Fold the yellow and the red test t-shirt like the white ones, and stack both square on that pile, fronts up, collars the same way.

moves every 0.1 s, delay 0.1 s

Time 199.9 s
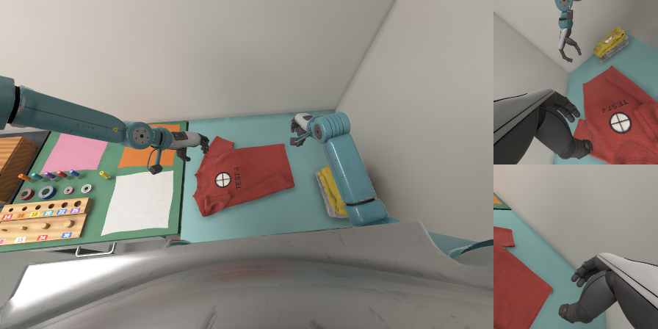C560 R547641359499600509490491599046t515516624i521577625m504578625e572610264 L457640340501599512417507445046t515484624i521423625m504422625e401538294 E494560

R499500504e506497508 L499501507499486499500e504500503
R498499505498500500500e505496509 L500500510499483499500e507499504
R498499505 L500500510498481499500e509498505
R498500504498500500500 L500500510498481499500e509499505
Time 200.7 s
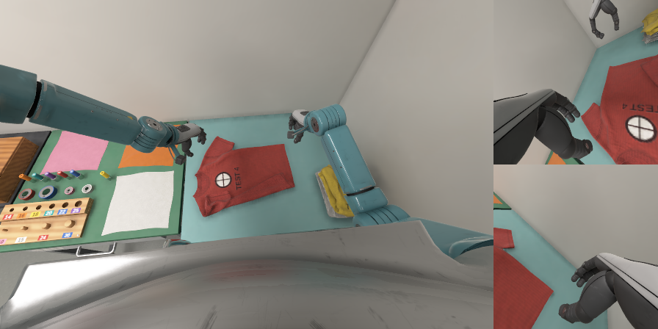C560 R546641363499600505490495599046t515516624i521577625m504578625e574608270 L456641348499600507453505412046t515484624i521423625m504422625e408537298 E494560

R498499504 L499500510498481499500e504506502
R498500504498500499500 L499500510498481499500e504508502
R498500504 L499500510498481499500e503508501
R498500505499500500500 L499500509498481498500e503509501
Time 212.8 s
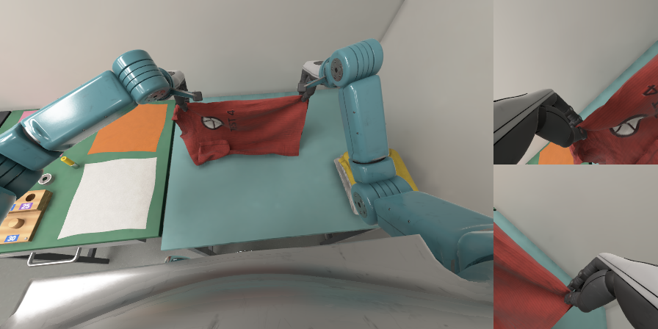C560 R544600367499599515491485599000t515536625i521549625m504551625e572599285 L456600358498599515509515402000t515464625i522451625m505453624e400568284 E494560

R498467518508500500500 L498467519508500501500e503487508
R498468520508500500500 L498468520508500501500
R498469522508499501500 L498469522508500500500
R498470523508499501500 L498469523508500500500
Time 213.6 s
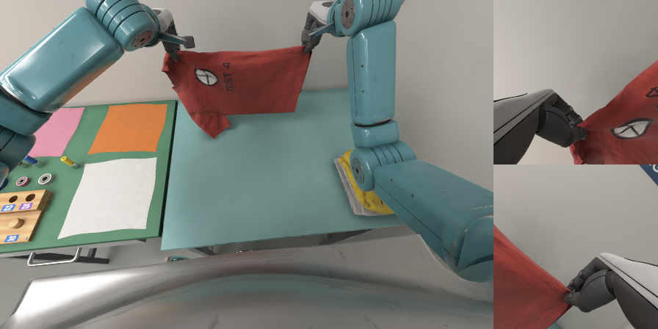C560 R543573385497593536491464593000t515536625i521549625m504551625e570586299 L454573376496593536509536407000t515464625i522451625m505453624e404557291 E494560

R498477526507500501500 L497476526508500501500
R498480523507500500500 L498480524507500500500
R498484518506500500500 L498484519506500500500
R498489513504500500500 L499489513504500500500i495528484
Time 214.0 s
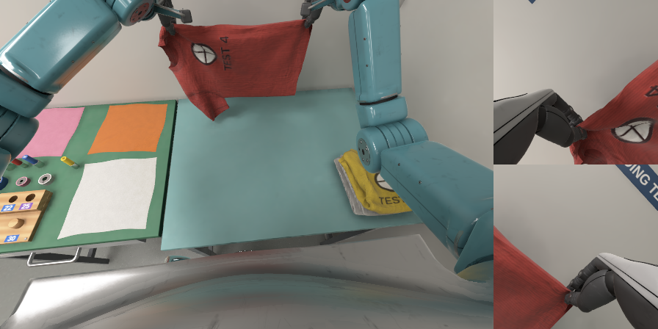C560 R542562397496589546492454588000t515536625i521549625m504551625e570578304 L453562389495588546509547412000t515464625i522451625m505452624e408553294 E494560

R499494507 L499495507
R500498503501500500500 L500498502501500500500
R500500500
hold
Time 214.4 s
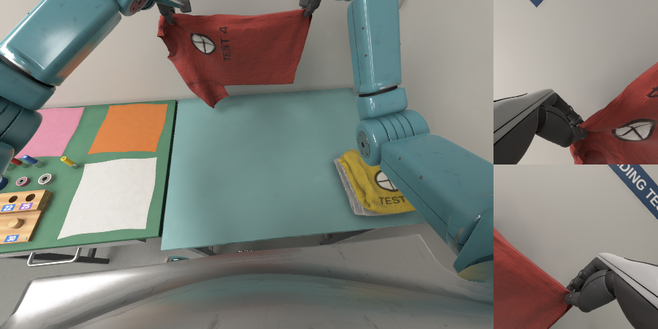C560 R541559401496587549492450586000t515536625i521549625m504551625e569575306 L453559392495587550508550414000t515464625i522451625m505453624e410552295 E494560

hold
hold
hold
hold
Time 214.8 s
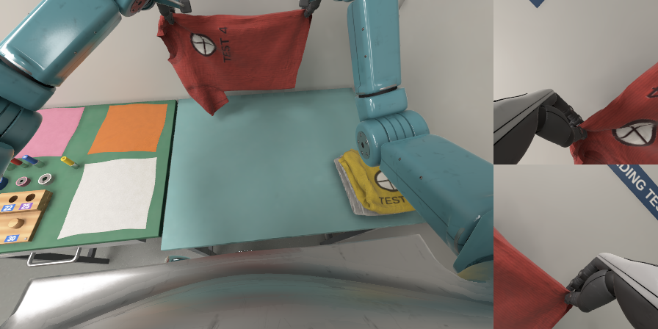C560 R541559401496587550492450586000t515536625i521549625m504551625e569575306 L453559392495587550508550414000t515464625i522451625m505453624e410552295 E494560

hold
hold
hold
hold
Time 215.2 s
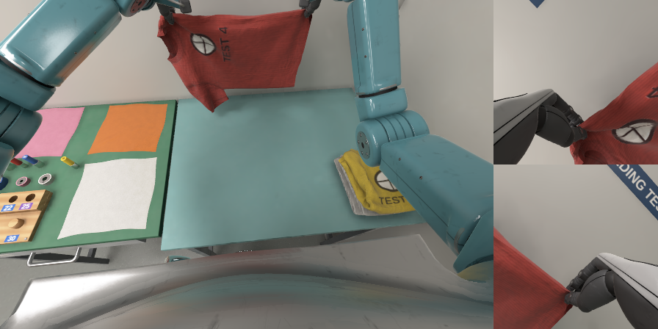C560 R541559401496587550492450586000t515536625i521549625m504551625e569575306 L453559392495587550508550414000t515464625i522451625m505453624e410552295 E494560

hold
hold
hold
hold
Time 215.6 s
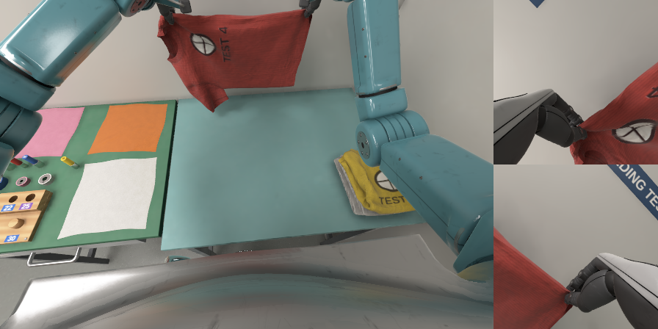C560 R541559401496587550492450586000t515536625i521549625m504551625e569575306 L453559392495587550509550414000t515464625i522451625m505453624e410552295 E494560

hold
hold
hold
hold
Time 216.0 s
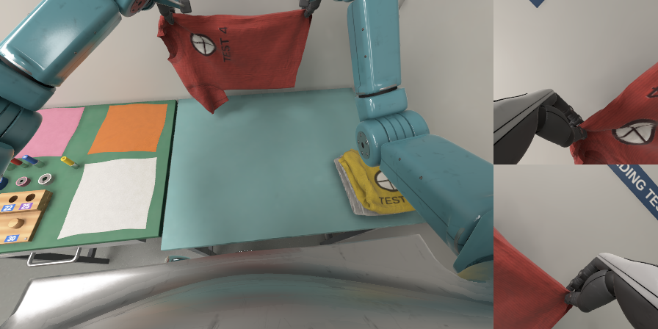C560 R541559401496587550492450586000t515536625i521549625m504551625e569575306 L453559392495587550509550414000t515464625i522451625m505453624e410552295 E494560

hold
Ri496472484
hold
hold
hold
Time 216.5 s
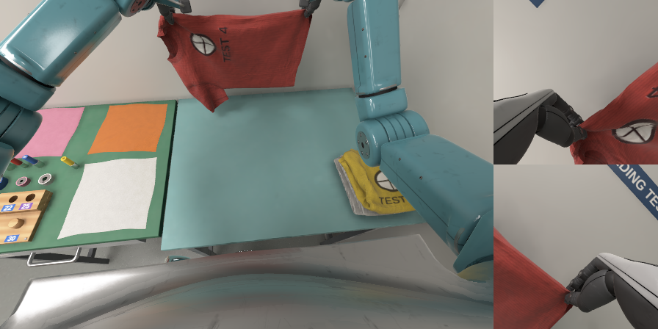C560 R541559401496587550492450586000t515536625i521550625m504551625e569575306 L453559392495587550509550414000t515464625i522451625m505453624e410552295 E494560

hold
hold
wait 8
R501503496 L500503496
R501507490 L501507491
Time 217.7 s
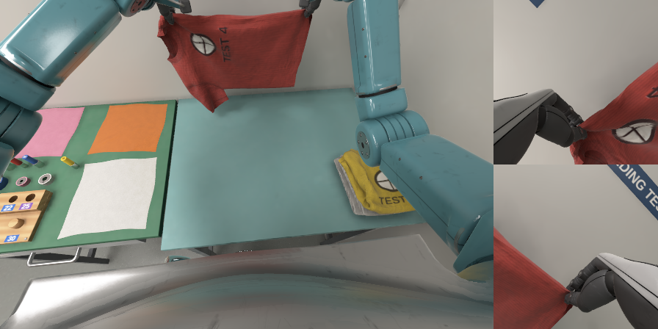C560 R541559401496587550492450586000t515536625i521550625m504551625e569575306 L453559392495587550508550414000t515464625i522451625m505453624e410552295 E494560

R501511484500500501500 L501512484e489506493
R502515479 L502515480
R503519476 L502518476
R503521474 L502521474
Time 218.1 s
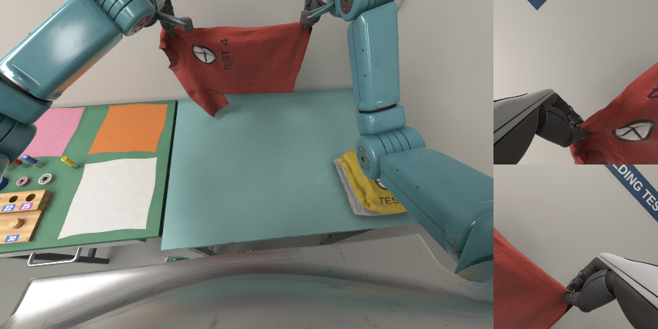C560 R542564394495587550492450586000t515536625i521550625m504551625e571581302 L453564385495586550509550414000t515464625i522451625m505453624e406555293 E494560

R503522473 L502523473
R502523473 L502523474
R502523474 L502523474
R502523475 L503523474
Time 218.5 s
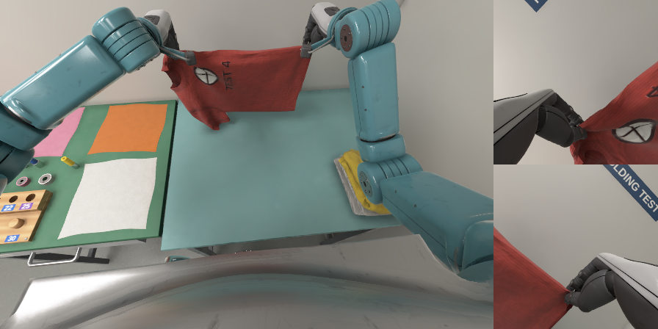C560 R543573383495587550492450586000t515536625i521550625m504551625e574591293 L454573374495586550508550414000t515464625i522451625m505453624e401562288 E494560

R503524475 L503524475e490512488
R503525475 L503525475
R502525475 L502525475
R502524475 L502524475
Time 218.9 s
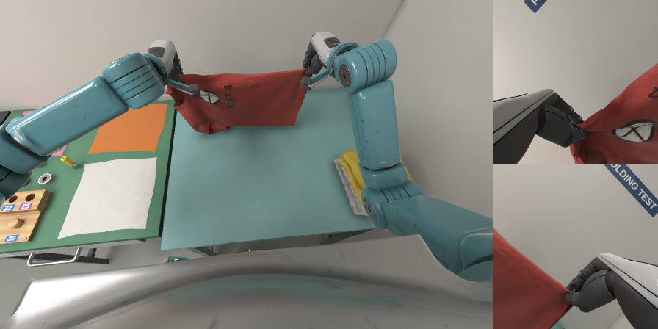C560 R544583372495587550492450586000t515536625i521550625m504551625e577600282 L455583364495586550508550414000t515464625i522451625m505453624e397567282 E494560

R502524475 L502524475
R503525476 L503524475
R503525476 L503525476
R502525476 L503525476e495511486
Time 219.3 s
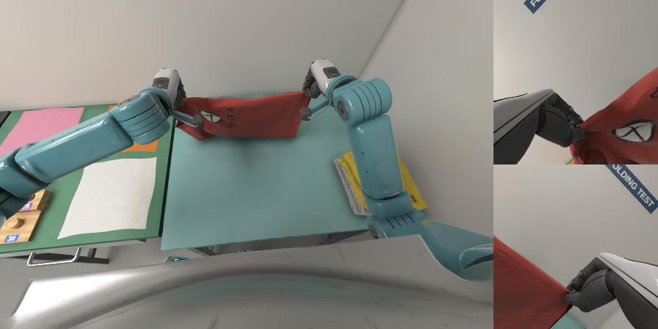C560 R545593362495587550492450586000t515536625i521550625m504551625e580606269 L456593353495586550508550414000t515464625i522451625m505453624e395574276 E494560

R502525476 L502525476e495510486
R502525476 L502525476e496511486
R502526476 L502526476
R502526477 L503526476
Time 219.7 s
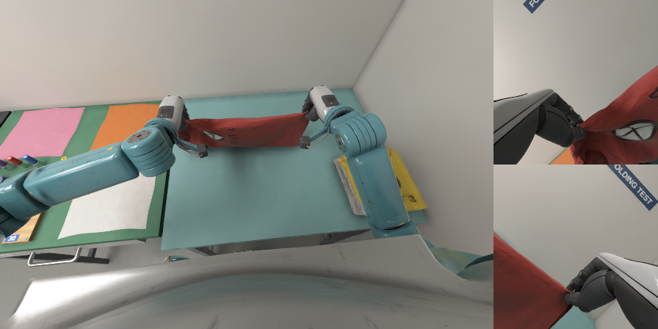C560 R546604352495587550492450586000t515536625i521550625m504551625e583610254 L457604343495586550508550414000t515464625i522451625m505453624e393579271 E494560

R502525476 L502526476
R502525476 L502525476
R503525476 L502525476
R503525476 L503525476
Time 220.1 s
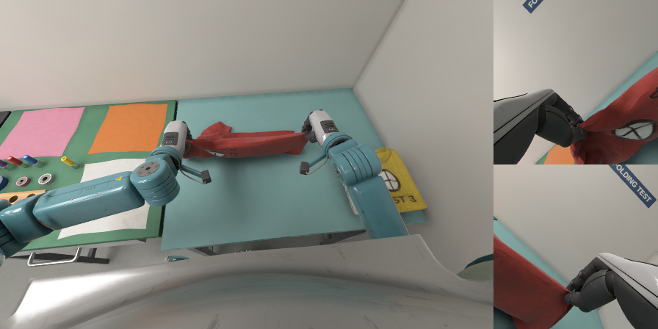C560 R547615342495587550492450586000t515536625i521550625m504551625e584611239 L458614333495587550509550414000t515464625i522451625m505453624e393584264 E494560

R502525475 L503525475e499509486
R502524475 L502524475e499508487
R502524475 L502524475e499509486
R503524475 L502524475
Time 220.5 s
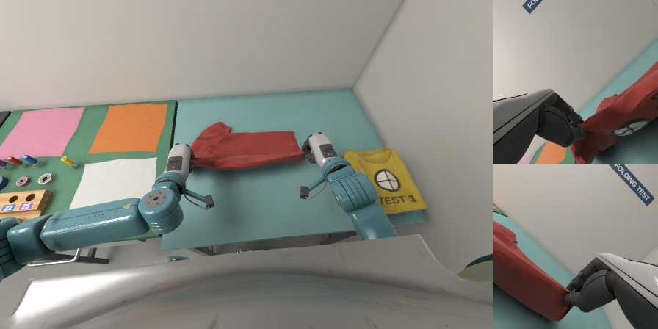C560 R548625331495587550492450586000t515536625i521550625m504551625e584609224 L459625323495586550508550414000t515464625i522451625m505453624e393588258 E494560

R503524474 L503524474
R502524474 L503523474
R502523473 L503522473
R503520473 L502520472
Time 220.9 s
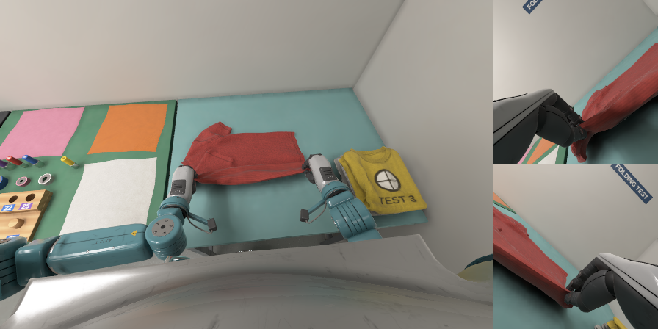C560 R548635320495587550492450586000t515536625i521550625m504551625e582605210 L460634312495586550509550414000t515464625i522451625m505453624e394593251 E494560

R503517473 L502517473e501505487
R502513475 L502514475e501504490
R502509480 L502509480
R502506485 L502506485
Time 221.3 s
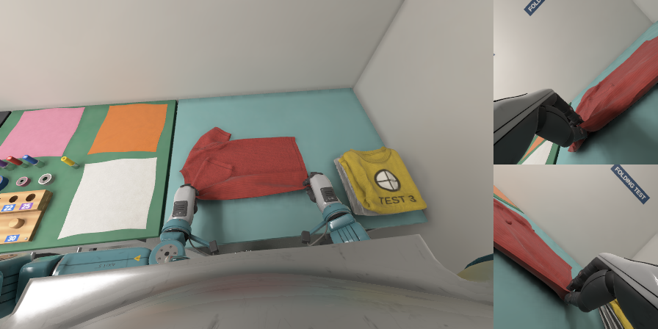C560 R549641310495587550492450586000t515536625i521550625m504551625e578600198 L461641301495587550508550414000t515464625i522451625m505453624e394596245 E494560

R501504492 L501503492
hold
hold
hold
L500500500
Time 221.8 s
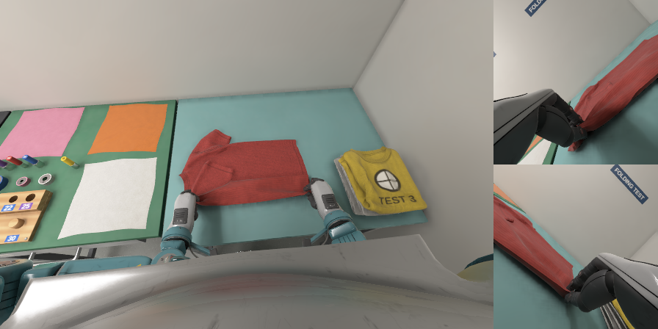C560 R550642307495587550492450586000t515536625i521550625m504551625e576598195 L461642298495587550509550414000t515464625i522451625m505453624e395597243 E494560

hold
hold
hold
hold
L500500500500501500500
hold
L500500500
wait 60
Li495528484
hold
hold
hold
hold
hold
hold
hold
hold
hold
hold
hold
hold
hold
hold
hold
hold
hold
hold
hold
hold
hold
hold
hold
hold
hold
hold
hold
hold
hold
hold
Ri496472484
hold
hold
hold
hold
hold
hold
hold
hold
hold
hold
hold
hold
hold
hold
hold
hold
R500498500t505540479 L501499500
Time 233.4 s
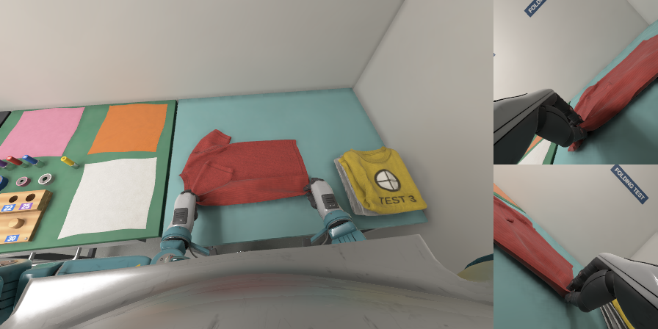C560 R550642307495587550492450586000t515536625i521550625m504551625e576598195 L461642298495587550508550414000t515464625i522451625m505452624e394596243 E494560

R501497500501500500500t504533484i497479489m501491494 Lt504466484i496522489m500506496
Rt502512495i499499498m500505498 Lt501488495i499502497m499492500
Rt500490500i500518500m500517500 Lt500509499i500482500m499483501
Rt500484500i500521501m500520500 Lt500516500i500479501m500478501
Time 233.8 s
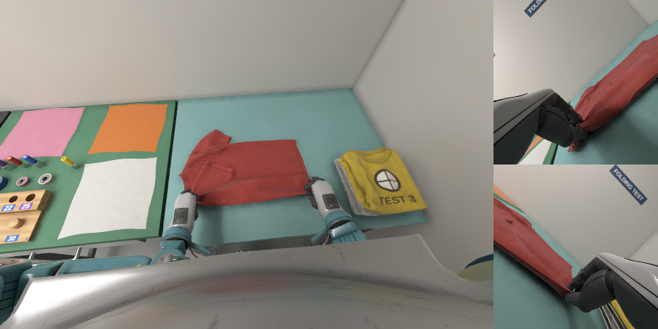C560 R550642307495586550492450586001t515537624i521552626m504554624e576598194 L462642298495587550508550414000t515462624i522448626m504448624e395596243 E494560

Rt500481501i500522499m500518501 Lt500520500i499477499m500481501
R500499498498500500500t500490500i500511499m500508500 L500498499498500499500t500511501i499489500m500490501
R500498497496500500500t500497500i500503499 L500498496496500499500i499497499
R501498495495500500500m500499500 L500498494495500500500
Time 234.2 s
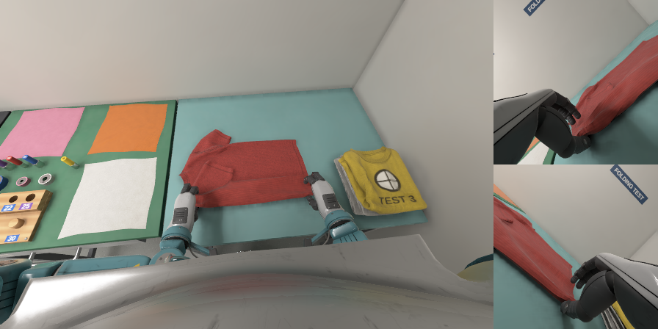C560 R550641306495587549492451587038t515521624i521574625m504573625e576597194 L462641298496588548508548413037t515479624i521426625m504428625e394596243 E494560

R503498494494500499500 L499498493495500500500
R504497494492500499500 L498497493493500499500t500499500i500501500
R504495495489500499500e526499512 L498495493491500499500
R503491499487500499500 L499489497488500499500
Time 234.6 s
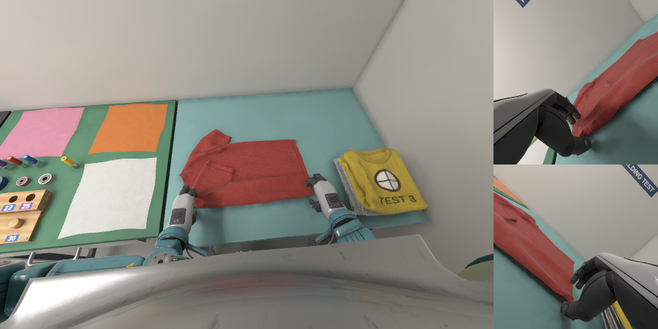C560 R551640304496592540492460591037t515521624i521573625m504572625e582596195 L461641295497592540509540409037t515479625i521427625m504427625e393595243 E494560

R502487503486500499500 L500484501487500499500
R501483509486499499500 L499478505486500499500
R499481514487499498500 L500475508487500499500e498491521
R497483522490500498500 L500475518490500499500e501490526
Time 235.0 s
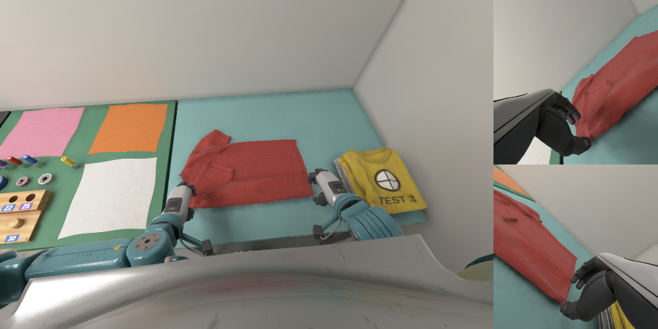C560 R552635305497598521491479597037t515521624i521573625m504572625e592599206 L461633295498597522509522403036t515479625i521428625m504427625e391593246 E494560

R495487529492500499500 L501478528493500499500
R494490533495500500500 L501482534495500500500
R494491533496500500500 L501486537496500500500
R495492531497500500500 L501489538496500500500
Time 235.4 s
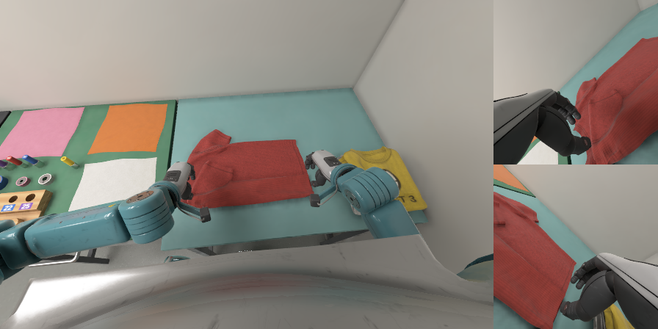C560 R550630317499599511490488599037t515521624i521573625m504572625e591607226 L461625306499599513509513401036t515479625i521428625m504427625e393589257 E494560

R495492530497500500500 L502490538497500499500e507490523
R495492529497500500500 L503491538497500499500
R495492527497500499500 L504493538
R495494525 L505494538498500500500
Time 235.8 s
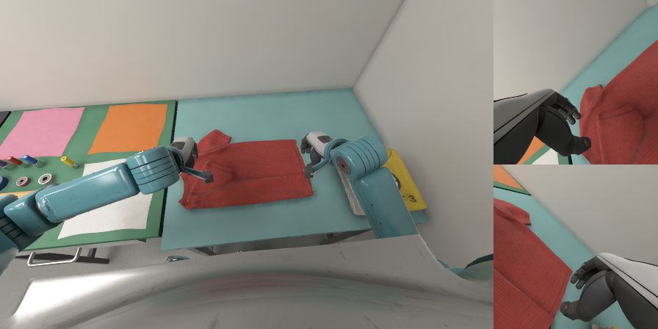C560 R548626329499600507490493599037t515521624i521573625m504572625e587610244 L462621321499600507509507401036t515479625i521428625m504427625e396585266 E494560

R495495524498500500500 L506495537498500500500
R496496521 L506496534
R497496518 L505498531e512493516
R497497513500500500500 L504499524500500500500
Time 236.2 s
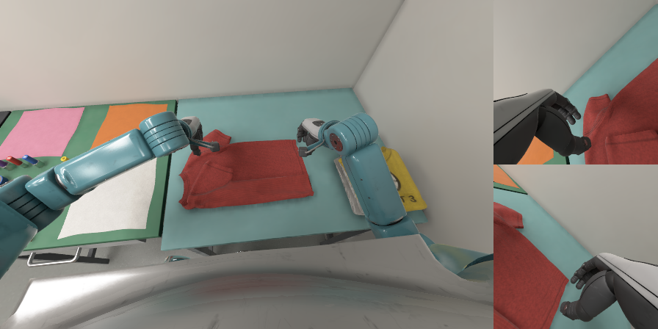C560 R546624338499600504490496599037t515521624i521573625m504572625e583609256 L465619336499600505509505401036t515479625i521428625m504427625e402583274 E494560

R498498509 L503499517
L502500509
R500500501
hold
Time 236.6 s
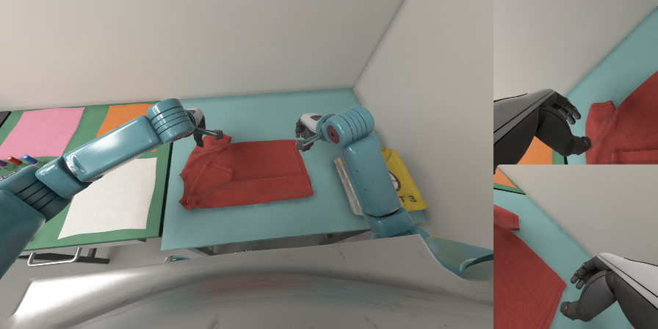C560 R545624341499600504490496599037t515521624i521573625m504572625e582609260 L466619343499600505509505401036t515479625i521428625m504427625e405582278 E494560

hold
R500502503t500505500i500496500m500496500 L502501506t500499500m500501500
R499504506499500500500 L504503512499500499500t501489498i500505499m500504499
R499506510498500500500 L506506519498500499500t500497500i500501500m500503500
R498509513498500500500t500503500 L507510524497500500500t500492498i500504499m500503499
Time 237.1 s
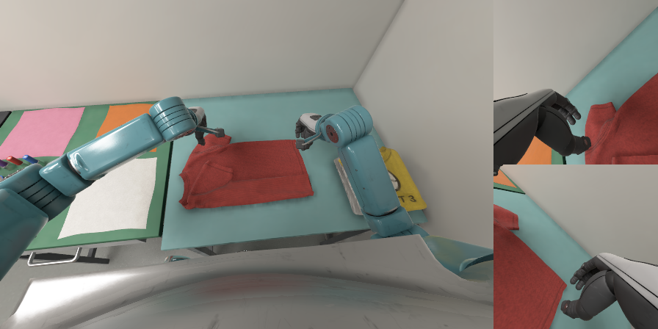C560 R545624342500600503490497599031t515524624i521570625m504569625e581609260 L467620345500600504509504401033t515476624i521429625m504429625e407582280 E494560

R498512515498500500500t501513497i499492499m500496499 L508515527498500500500t501483495i500511498m500507498
R498516515t500501500i500501500m500499500 L508519528498500499500t500501500i500499500m500501500
R497519514t500497500i500500501 L507523527t499508502i500497501m500498501
R498521511 L506525524t499512503
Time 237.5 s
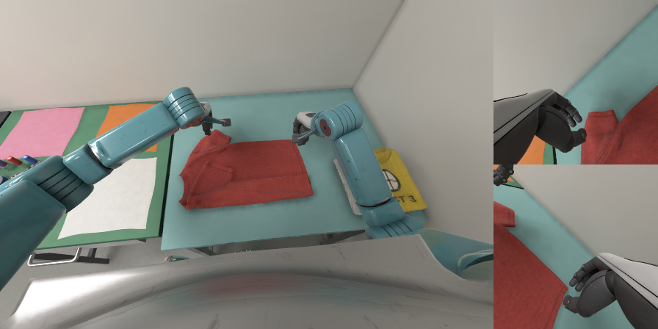C560 R545629348500600500490500600018t516532623i521565624m504566625e579608264 L470626355500600500509500400013t516464621i521436624m504434624e415582284 E494560

R499521509500500499500m500501500 L504527518
R499520507 L503526513
R499516505 L502522509
R499512503 L501515506
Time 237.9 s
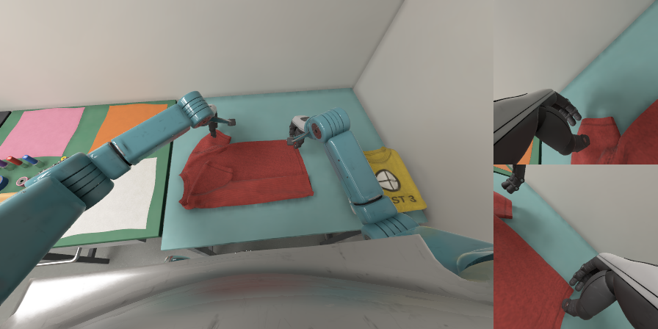C560 R544638352501600500490500600027t515526624i521567626m504568625e577608265 L472636363501600500509500400029t515475624i521431625m504431625e423583286 E494560

L500508503
R500502500
hold
hold
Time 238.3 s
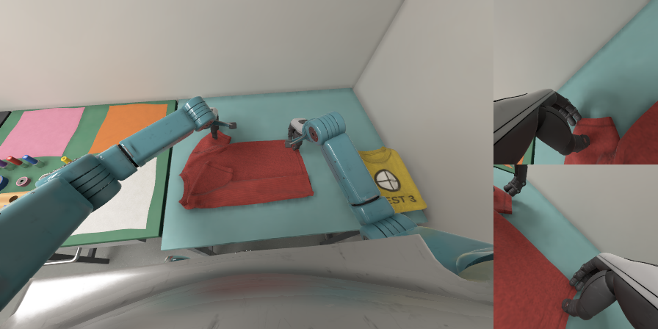C560 R544641353501600500490500600027t515526624i521567626m504568625e577608265 L472640365501600500509500400029t515475624i521431625m504431625e425584286 E494560

hold
L500501500
R500502500 L501503499
R500505500 L502506498
R500507500 L502508498
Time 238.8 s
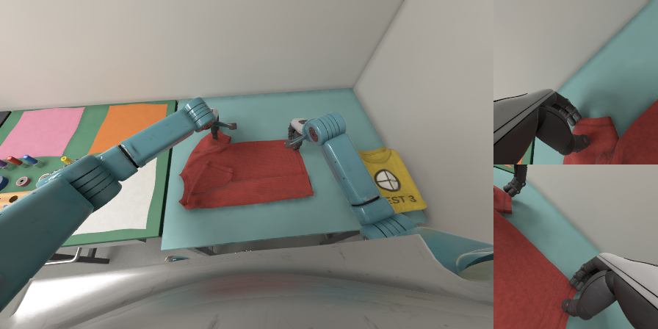C560 R544642353501600500490500600027t515526624i521567626m504568625e577608265 L472641365501600500509500400029t515475624i521431625m504431625e425584286 E494560

R500506500 L501508499
R500505500 L500506499
R500504500 L500504500
R500504499 L500504500
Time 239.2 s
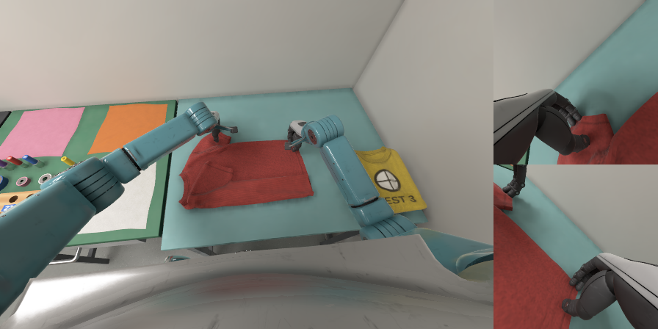C560 R544644353500600500490500600027t515526624i521567626m504568625e577609264 L473644364501600500509500400029t515475624i521431625m504431625e426585285 E494560

R500503500 L500504500
R500504500i500501500 L500505499
Rt500500501
Ri500501500
Rm500501501
Ri500501500 Lt501501500
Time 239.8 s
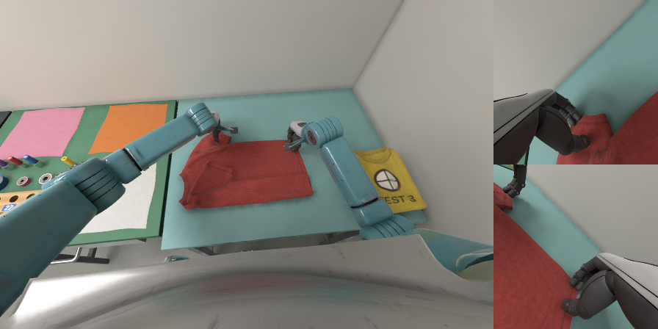C560 R544644353500600501490499600026t515526624i521567625m504568625e577609264 L473644365501600501509501400029t515475624i521431625m504431625e426586286 E494560

Lm500499501
hold
R500504499t500506500i500495500m500495500 Lt501496501i500503501m500504501
L500504498t500496500
R500504498t500506500i500495500m500495500 L500504497t500495500i500504500m500504500
R500504498t500506500i500495500m500495500 L499504497t500494500i500507500m500505500
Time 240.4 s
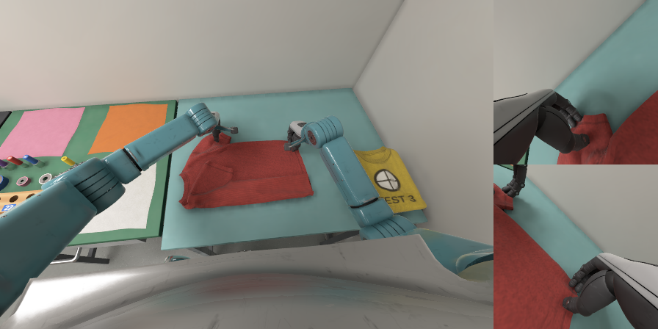C560 R544644353500600501490499600019t515530625i521564625m504563625e577609264 L473644364501600501509501400024t515473625i521433626m504435625e426586285 E494560

R501504497t500506500i500495500m500495500 L499504497m500505500
Rt501506500i500495500m500495500 L499504497t501496500i500506500
R501503498t501506500i500494500m500495500 L499504497t500495500i500507500m500504501
R501503498t500506500i500494500m500495500 Lt500495500i500507500m500504501
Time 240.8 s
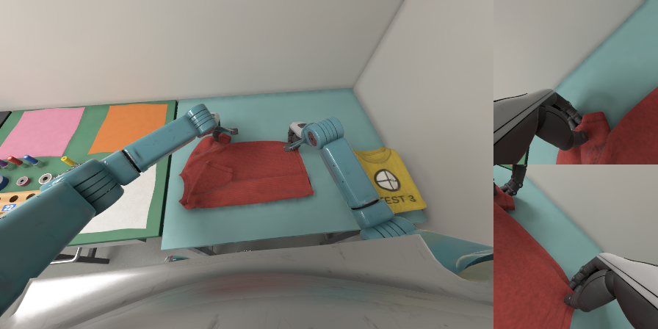C560 R544644352500600501490499600007t515536625i521558626m504558625e577609263 L473644363501600501509501400013t515468625i521440626m504440625e426586285 E494560

R501504498t500506499i500494499m500495500 L500504497t500495500i500507500m500504501
R501504498t500508499i500493499m500495500 Lt500494500i500508499m500505500
R501504498t500505499i500493499m500494500 L500504497t500494499i500508498m500505500
Rt500503499i500498499m500494499 Lt500494499m500505500
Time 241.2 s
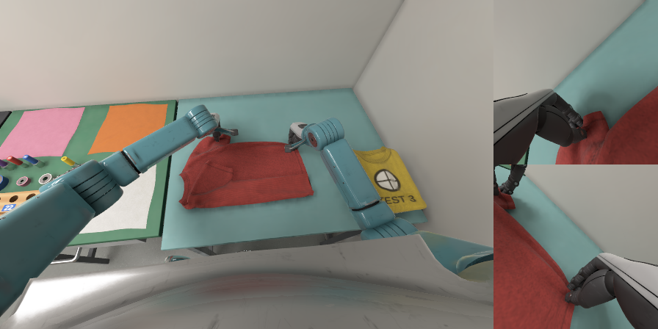C560 R544644352500600501490499600000t515539626i521554626m504553626e577609263 L473644363501600501509501400002t515464625i521447626m504446625e425586284 E494560

R501504499t500505499i500496499m500498499 L499505498t501497499m500505500
Rt502521493i498487495m501494497 Li500502499m500505500
Rt504535484i497478490m501489494 Lt501489497i499506498m500502499
Rt506544475i497472484m501485491 L499505499t503474490i498516493m501506496
